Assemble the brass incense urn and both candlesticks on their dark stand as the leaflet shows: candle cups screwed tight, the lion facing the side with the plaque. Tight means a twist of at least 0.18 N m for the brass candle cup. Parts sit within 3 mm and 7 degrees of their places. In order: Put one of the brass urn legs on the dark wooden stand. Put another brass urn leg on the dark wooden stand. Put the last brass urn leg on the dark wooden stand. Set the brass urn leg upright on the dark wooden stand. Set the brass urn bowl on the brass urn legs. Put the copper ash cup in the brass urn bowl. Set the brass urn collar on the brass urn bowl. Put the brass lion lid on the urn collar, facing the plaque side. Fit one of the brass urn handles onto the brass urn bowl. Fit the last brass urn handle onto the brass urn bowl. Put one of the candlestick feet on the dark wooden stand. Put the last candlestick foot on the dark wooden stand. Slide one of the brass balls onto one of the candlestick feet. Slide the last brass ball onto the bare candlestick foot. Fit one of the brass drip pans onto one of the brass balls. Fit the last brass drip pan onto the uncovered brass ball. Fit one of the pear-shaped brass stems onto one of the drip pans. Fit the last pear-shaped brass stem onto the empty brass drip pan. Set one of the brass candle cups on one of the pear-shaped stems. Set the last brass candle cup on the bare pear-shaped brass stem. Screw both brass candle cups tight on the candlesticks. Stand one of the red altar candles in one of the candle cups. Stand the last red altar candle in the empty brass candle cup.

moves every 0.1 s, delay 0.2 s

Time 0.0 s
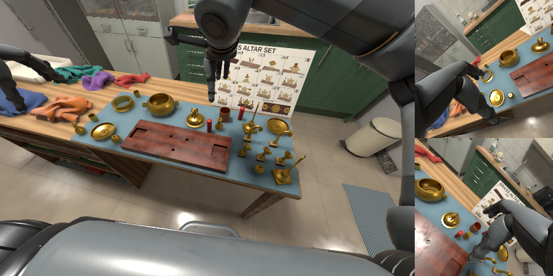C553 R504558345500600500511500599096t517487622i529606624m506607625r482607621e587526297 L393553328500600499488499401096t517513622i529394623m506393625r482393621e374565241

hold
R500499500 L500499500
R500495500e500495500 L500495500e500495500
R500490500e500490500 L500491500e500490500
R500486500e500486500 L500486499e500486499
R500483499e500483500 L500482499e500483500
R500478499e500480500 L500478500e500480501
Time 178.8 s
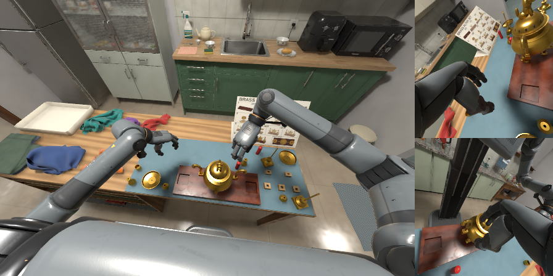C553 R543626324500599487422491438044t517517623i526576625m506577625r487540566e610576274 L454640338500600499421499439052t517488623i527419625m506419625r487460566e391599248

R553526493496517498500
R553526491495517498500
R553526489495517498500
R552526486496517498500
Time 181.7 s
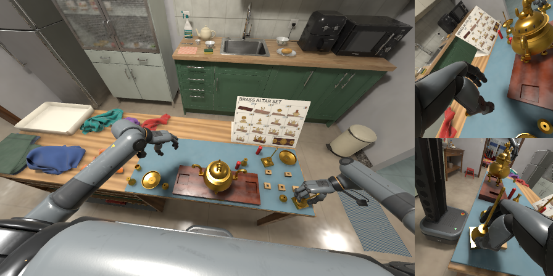C553 R617678291481593469405491529034t517521623i526572625m506572625r487540566e620582241 L454640338500600499421499439052t517488623i527419625m506419625r487460566e391599248

Rt500504500i500495500m500495500
Rt500504500i500495500m500495500
Rt500504500i500495500m500495500
Rt500504500i500495500m500497500
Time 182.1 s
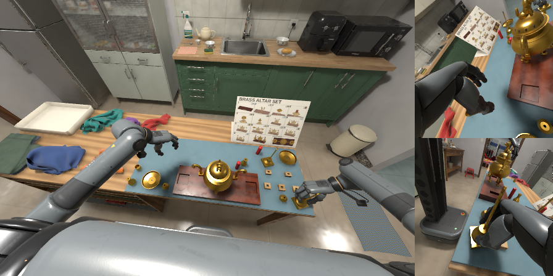C553 R617678291481593469405491529023t517526624i525565625m506565625r487540566e620582241 L454640338500600499421499439052t517488623i527419625m506419625r487460566e391599248

Rt500504500i500500499m500500499
Rt500504500i500501500
Rt500505499i500496499m500496499
Rt501513496i499489497m500490497r500501498
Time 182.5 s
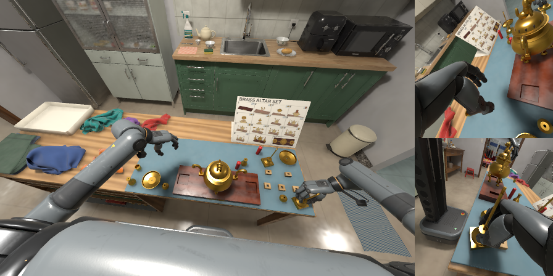C553 R617678291481593469405491529018t517529624i525563625m506564625r487540566e620582241 L454640338500600499421499439052t517488623i527419625m506419625r487460566e391599248

Rt502522492i499484495m500486495r500500497
Rt503525490i499485495m500485494
Ri499487495m500486494r500500497
R500498500r500500497
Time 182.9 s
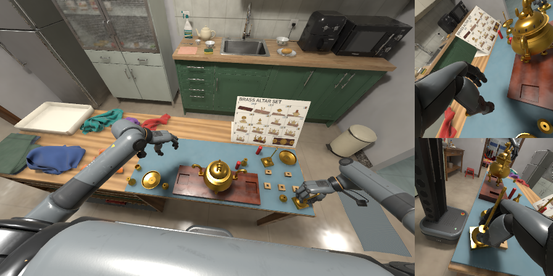C553 R617678291481593469405491529014t517531623i525560624m506563624r487540564e621582241 L454640338500600499421499439052t517488623i527419625m506419625r487460566e391599248

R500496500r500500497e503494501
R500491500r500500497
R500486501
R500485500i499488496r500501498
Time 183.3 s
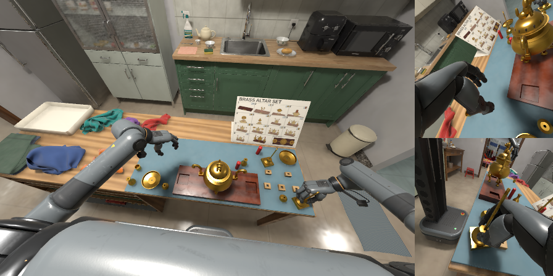C553 R617677291481593469405491529013t516531623i525560624m506562624r487540560e621580240 L454640338500600499421499439052t517488623i527419625m506419625r487460566e391599248

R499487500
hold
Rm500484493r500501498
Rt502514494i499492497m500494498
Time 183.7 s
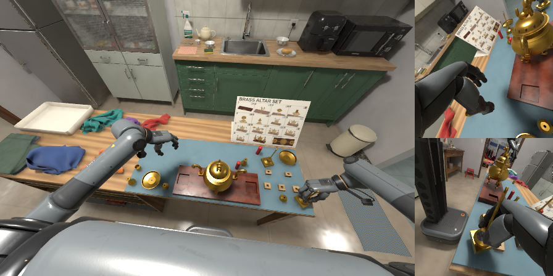C553 R617672291481593469405491529000t518543619i524553622m506553621r487541558e623577239 L454640338500600499421499439052t517488623i527419625m506419625r487460566e391599248

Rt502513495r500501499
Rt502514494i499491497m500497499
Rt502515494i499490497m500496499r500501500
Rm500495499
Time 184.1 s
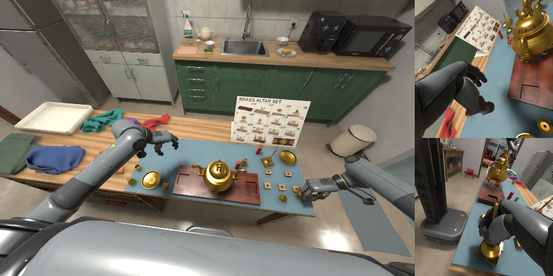C553 R617672291481593469405491529000t518544620i524553623m506550620r486542557e623577238 L454640338500600499421499439052t517488623i527419625m506419625r487460566e391599248

Ri499489496m500495498
R500500500t502512496i499491497m500497499r500501498
Rt501508497i499494498m500499500
Rt500497500i500504500m500508502r500499502
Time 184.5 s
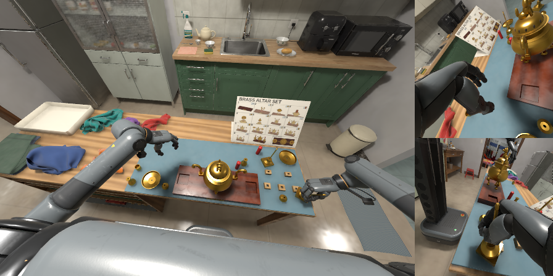C553 R617672291481593469405491529000t517543621i524553624m506549621r486543556e623577239 L454640338500600499421499439052t517488623i527419625m506419625r487460566e391599248

Rt499481502i502517502m500520503r500497506
Rt499473503i502521502m500524503r500497510
Rt499476502i501516501m500520502
Rt500488500i501511499r500500506
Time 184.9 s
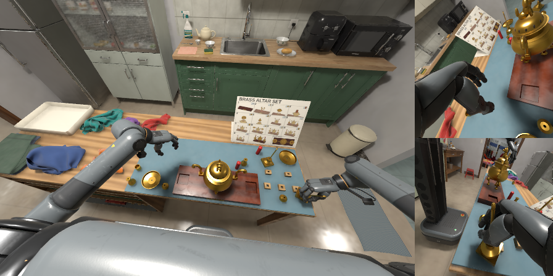C553 R617672291481593469405491529031t517523623i526570626m506570625r487540563e623577238 L454640338500600499421499439052t517488623i527419625m506419625r487460566e391599248

Rt500496500m500504500
Ri500503500
R500499500t500501500
R501495501
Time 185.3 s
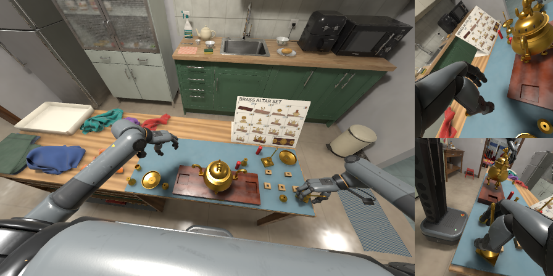C553 R617672291481593469405491529045t516516623i526577625m506577625r487541567e623577239 L454640338500600499421499439052t517488623i527419625m506419625r487460566e391599248

R502491503
R503486505
R503483506
R503486504
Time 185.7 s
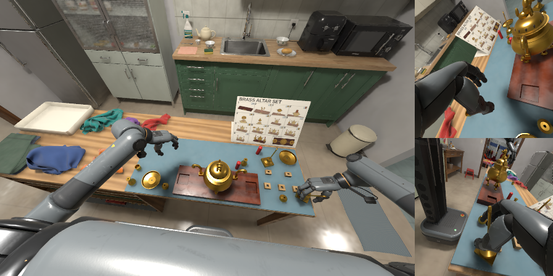C553 R618667293481593469405491529044t517517623i526577625m506577625r487541567e624575238 L454640338500600499421499439052t517488623i527419625m506419625r487460566e391599248

R502491503
R500495502
hold
R500500499
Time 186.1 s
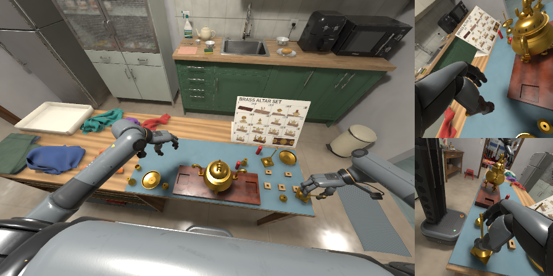C553 R619663294481593469405491529044t517517623i526577625m506577625r487541567e624573238 L454640338500600499421499439052t517488623i527419625m506419625r487460566e391599248

hold
hold
R502498503500501500500
R504497506500502500500
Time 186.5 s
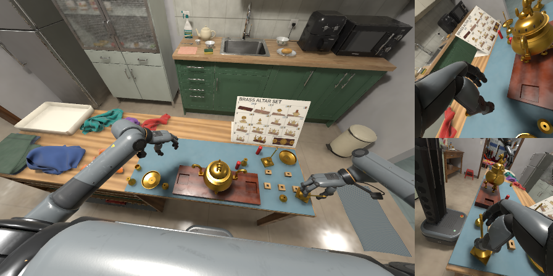C553 R619663293481593469405491529044t517517623i526577625m506577625r487541567e625573238 L454640338500600499421499439052t517488623i527419625m506419625r487460566e391599248

R507498511500506500500
R510501515500510500500
R510507516500512500500
R509512514500512500500
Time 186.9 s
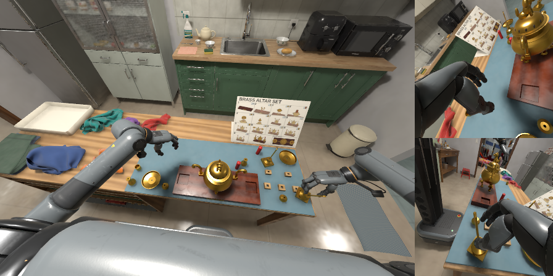C553 R622663299478593471409491539044t517517623i526577625m506577625r487541567e624574240 L454640338500600499421499439052t517488623i527419625m506419625r487460566e391599248

R505512508500508500500
R501508503500504500500
hold
R500501499
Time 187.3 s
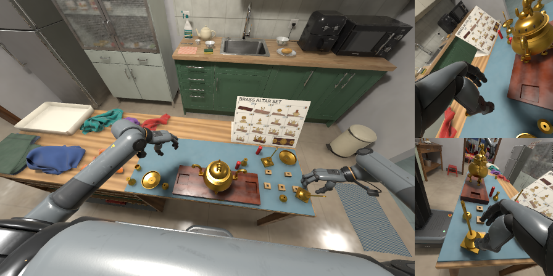C553 R624668302474593473413490549044t517517623i526577625m506577625r487541567e622578243 L454640338500600499421499439052t517488623i527419625m506419625r487460566e391599248

hold
hold
hold
R503496505501501499500t500499501m500501500
R506493511502502498500
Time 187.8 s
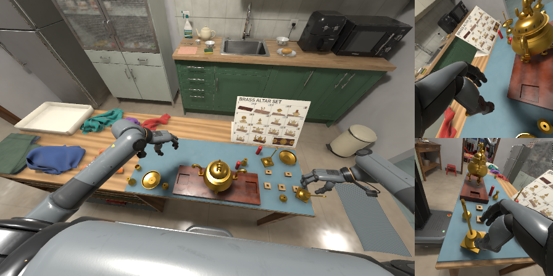C553 R624668302475593474413490549044t517517623i526577625m506577625r487541567e622578243 L454640338500600499421499439052t517488623i527419625m506419625r487460566e391599248

R511492521505506495500t500499500
R516495529508510491500
R518505533510512488500e502497505
R517517533510513487500
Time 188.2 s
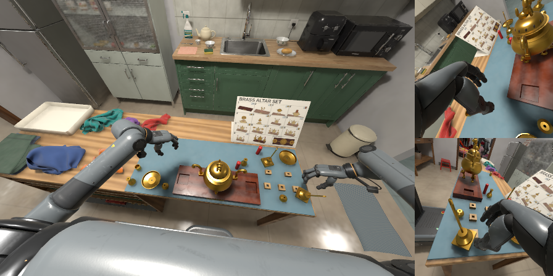C553 R629665311480596482417493556045t516516624i526577625m506578625r487541567e622577244 L454640338500600499421499439052t517488623i527419625m506419625r487460566e391599248

R513526527509513487500
R509529518508511489500
R505523510506508492500
R502515504504505495500
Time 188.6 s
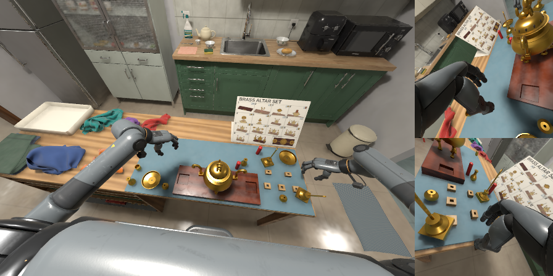C553 R635675323496600497428499570045t516516623i526577625m506578625r487541567e620580245 L454640338500600499421499439052t517488623i527419625m506419625r487460566e391599248

R501507501502502497500
hold
hold
hold
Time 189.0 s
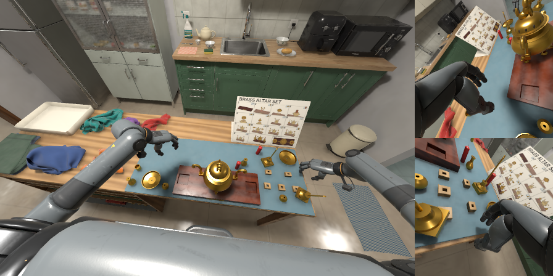C553 R636679324500600500431500573045t516516623i526577625m506578625r487541567e620582245 L454640338500600499421499439052t517488623i527419625m506419625r487460566e391599248

hold
R498496493501500502500t500501500m500499500
R495492485501499504500
R493486473503499508500
R491481464504499511500
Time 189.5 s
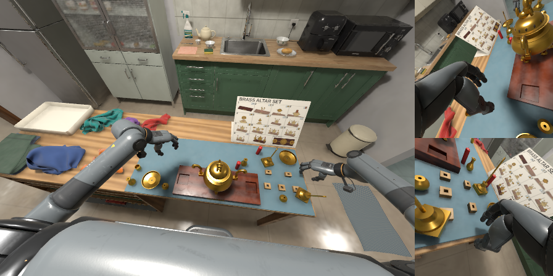C553 R634676320496600502431496572045t516516623i526577625m506577625r487541567e621580241 L454640338500600499421499439052t517488623i527419625m506419625r487460566e391599248

R490478459505498513500e508482465
R488479458505498513500
R488484462504498512500
R489489469503498510500e498499475
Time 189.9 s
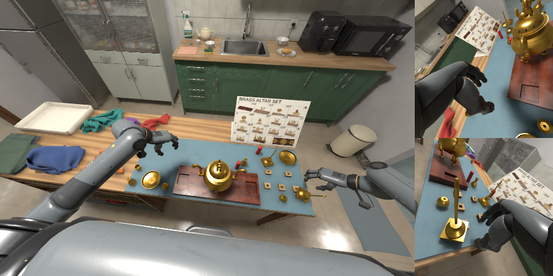C553 R630668305481598508431481570044t516516623i526577625m506577625r487541567e625573226 L454640338500600499421499439052t517488623i527419625m506419625r487460566e391599248

R491495479502499507500e496504481
R495500488e496505487
R498501495500500502500
hold
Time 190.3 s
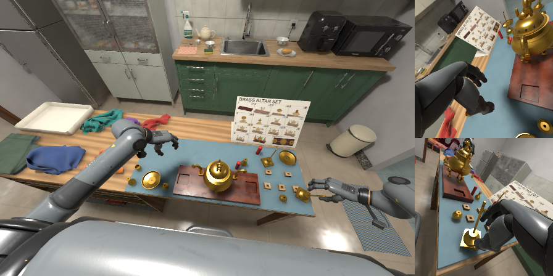C553 R626666295472595511432472568044t516516623i526577625m506577625r487541567e624573217 L454640338500600499421499439052t517488623i527419625m506419625r487460566e391599248

hold
hold
hold
R498503500
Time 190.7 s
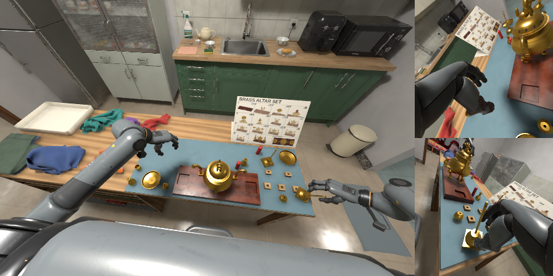C553 R626666295470595511433471568044t516516623i526577625m506577625r487541567e623573217 L454640338500600499421499439052t517488623i527419625m506419625r487460566e391599248

R497506501
R496511502
R495515502
R494517501
R495516502t500503500i500496500m500497500
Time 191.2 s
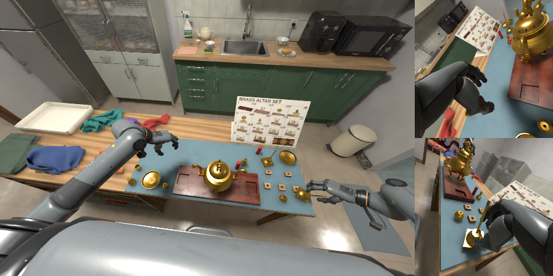C553 R624670295470595511433471568044t516516623i526577625m506577625r487541567e622577218 L454640338500600499421499439052t517488623i527419625m506419625r487460566e391599248

R496512501t500505500i499494500m500494500
R497507501i499494500
R499503500t500504500i499493500m500494500
Rt500504500i499493500m500494500
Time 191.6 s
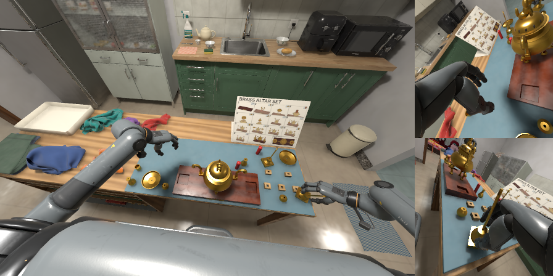C553 R622675296470595511433471568037t517520623i526573625m506573625r487541567e621581219 L454640338500600499421499439052t517488623i527419625m506419625r487460566e391599248

Rt500504500i499493499m500494499
R500500500t500504500i499493499m500494499
Rt500504500i499494500m500495500
Rt500504500m500496500
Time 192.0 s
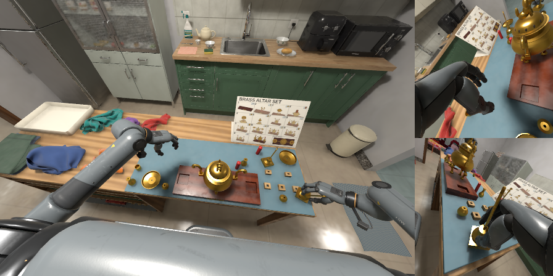C553 R622676296470595511433471568025t517524624i525564625m506566624r487541567e621581219 L454640338500600499421499439052t517488623i527419625m506419625r487460566e391599248

Rt500505500i500495500m500498500
R500500499500499500500t500505500i499494500m500501500
Rt500501500i500498500m500499500
Rt501510497i500495498m500494498r500500498
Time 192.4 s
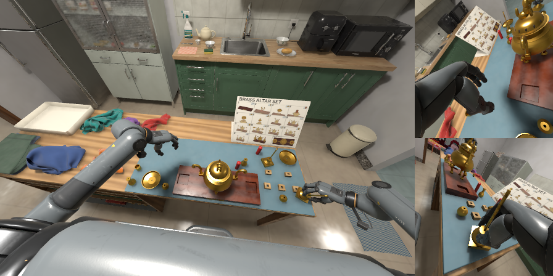C553 R622676296470595511432471568016t516528624i525559625m506563625r487541567e621581220 L454640338500600499421499439052t517488623i527419625m506419625r487460566e391599248

Rt502520493i499490495m500488495r500500497
Rt503527490i499487494m500486493
Ri499489495r500500497
Rr500500497
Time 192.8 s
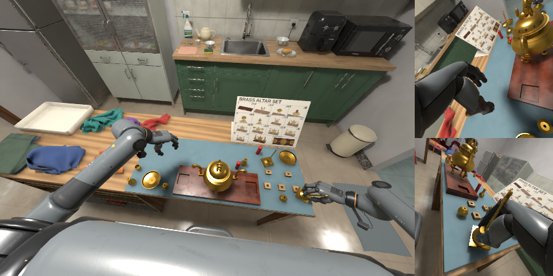C553 R622676296470595511432471567013t517530623i524556624m506562624r487541565e620582220 L454640338500600499421499439052t517488623i527419625m506419625r487460566e391599248

Rr500500497
Rm500487495r500500497
hold
Rr500501497
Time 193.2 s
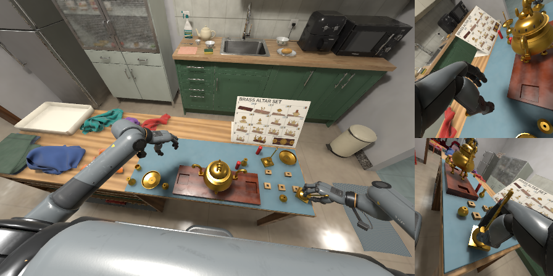C553 R622676296470595511432471567012t517530623i524556624m506562624r487541560e620582220 L454640338500600499421499439052t517488623i527419625m506419625r487460566e391599248

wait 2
R500500501500501500500t501513496i500495498m500493497
Rt499500500i500499500m500499500r500499501
Rt500499500i500501500m500501500
Rt500499500i500501500m500502500
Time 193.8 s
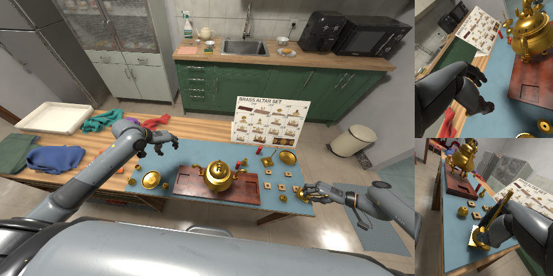C553 R622676296470595511433471568013t517530623i524557624m506561624r487542558e620582220 L454640338500600499421499439052t517488623i527419625m506419625r487460566e391599248

R501500500t500499500i500502500m500503500
Rt500498500i500502500m500503500
R500500500t500492500i501513500m500509501r500500503
Rt500498500i501509500m500503501r500500504
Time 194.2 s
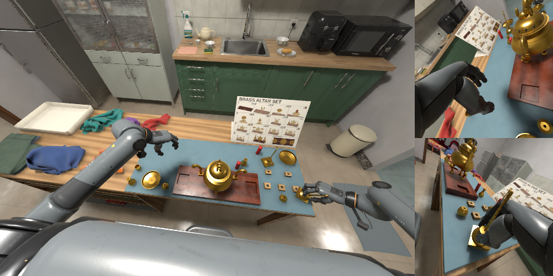C553 R622676296470595511433471568020t517527624i525560624m506565624r487541559e620582219 L454640338500600499421499439052t517488623i527419625m506419625r487460566e391599248

R500498499t500495500i501510500m500507500r500500505
R501495499t500492500i501510500m500510500r500500504
R503491500499500499500t500486500i501514500m500515500r500500503
R503488501498500498500t500499500i500501500m500501500r500500502
